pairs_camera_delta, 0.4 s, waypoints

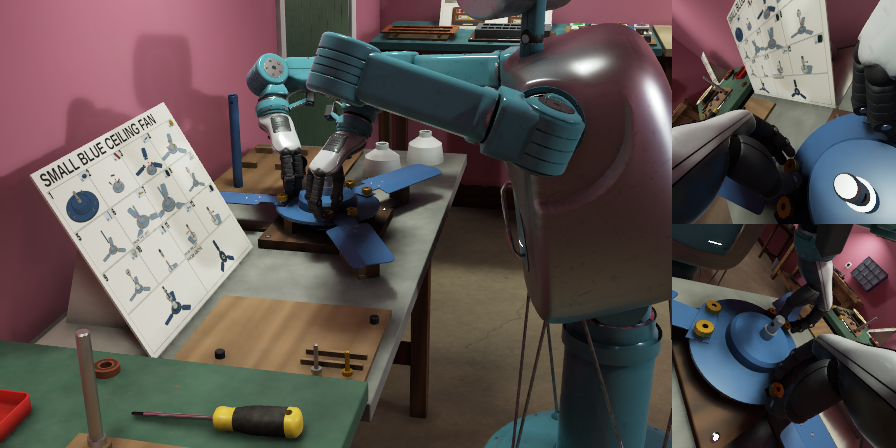R -89 -70 1694, 2 94 35, 24 33 -91, 22, tips 15 28 124, 24 66 125, 7 65 124. L -14 -26 1575, 2 93 36, 59 -30 75, 20, tips 15 -29 125, 24 -65 125, 7 -65 125. Base. Camera 616, -2 -93 -36

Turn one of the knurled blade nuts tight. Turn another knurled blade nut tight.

R: position x=-7 y=-23 z=-12 rotation rx=+0.5 ry=+2.7 rz=+1.2 grip=+4 thumb thumb_x=+0 thumb_y=+0 thumb_z=+0 index index_x=+0 index_y=+0 index_z=+0 middle middle_x=-1 middle_y=+5 middle_z=+2 | L: position x=+0 y=+0 z=+0 grip=-1 thumb thumb_x=+0 thumb_y=+0 thumb_z=+0 index index_x=+0 index_y=+0 index_z=+0 middle middle_x=+0 middle_y=+0 middle_z=+0 | base forward=+0 left=+0 turn_left=+0.0
